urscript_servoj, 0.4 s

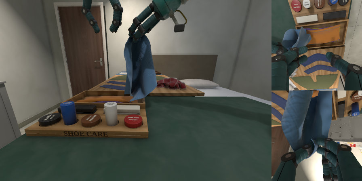R joints 95 61 -47 109 85 -53 -91, 567 2 1072, 41 73 -55, -91 39 -16, 0, tips 0 -8 145, 12 6 145, -12 6 145. L joints 139 58 -88 89 -73 86 139, 561 98 1096, 26 -5 -96, 20 98 1, 41, tips 0 29 146, 12 -28 147, -12 -29 147. Torso joints 408. Base. Head 0 15. Camera 193 0 986, 97 0 -26, 0 -100 0
servoj([1.6663, 1.0589, -0.8187, 1.8939, 1.4852, -0.9222, -1.5911]) # right
rq_move(255) # right
set_thumb([0.000, -0.008, 0.145]) # right
set_index([0.012, 0.006, 0.145]) # right
set_middle([-0.012, 0.006, 0.145]) # right
servoj([2.4198, 1.0107, -1.5290, 1.5523, -1.2778, 1.4992, 2.4209]) # left
rq_move(173) # left
set_thumb([0.000, 0.029, 0.146]) # left
set_index([0.012, -0.028, 0.147]) # left
set_middle([-0.012, -0.029, 0.147]) # left
set_torso([0.408])
set_base([0.000, 0.000, 0.0000])
set_head([-0.0005, 0.2622])

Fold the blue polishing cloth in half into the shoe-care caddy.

servoj([1.7562, 1.0529, -0.8276, 1.8419, 1.5285, -1.0343, -1.6424]) # right
set_thumb([0.000, -0.007, 0.144]) # right
set_index([0.012, 0.004, 0.144]) # right
set_middle([-0.012, 0.004, 0.144]) # right
servoj([2.3807, 1.1477, -1.4940, 1.7148, -1.3359, 1.3906, 2.3146]) # left
set_thumb([0.000, 0.030, 0.146]) # left
set_base([0.000, 0.000, -0.0001])
